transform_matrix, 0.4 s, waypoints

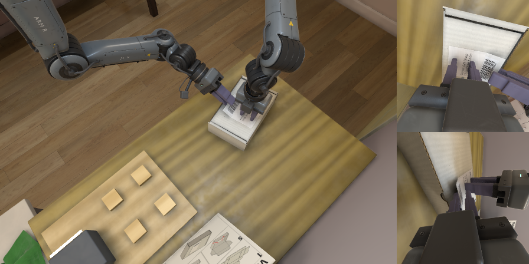R 359 -31 94, 87 -1 -50, 50 -1 87, 14. L 433 -33 83, 0 0 -100, -100 2 0, 28. Base. Camera 525 -438 814, -25 33 -91, 84 53 -4
right matrix: 0.020 0.501 0.866 0.359 1.000 -0.014 -0.015 -0.031 0.004 0.866 -0.501 0.094; gripper: 0.014
left matrix: -0.020 -1.000 -0.004 0.433 -1.000 0.020 -0.002 -0.033 0.002 0.004 -1.000 0.083; gripper: 0.028
base: 0.000 0.000 0.000

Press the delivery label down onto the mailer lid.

right matrix: 0.018 0.501 0.865 0.333 1.000 -0.012 -0.013 -0.032 0.004 0.866 -0.501 0.107
left matrix: -0.019 -1.000 -0.003 0.430 -1.000 0.019 -0.002 -0.033 0.002 0.003 -1.000 0.090
